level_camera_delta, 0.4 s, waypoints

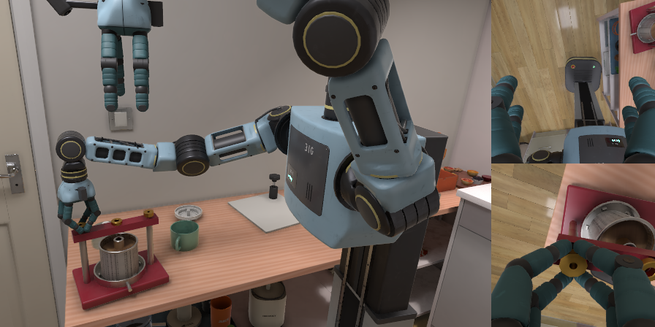R -418 480 839, 0 100 0, 72 0 69, 1, tips 19 -9 131, 19 8 130, -19 8 131, -19 -7 130. L -161 75 507, 0 100 0, -24 0 97, 112, tips 19 66 131, 19 -66 131, -19 -66 131, -19 66 131. Base. Camera 1490, 2 32 95, 100 -5 0

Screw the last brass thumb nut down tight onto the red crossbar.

R498501500500462500518t500491500i500510501m500509500r500489500 L499500500500500500500 B500500500
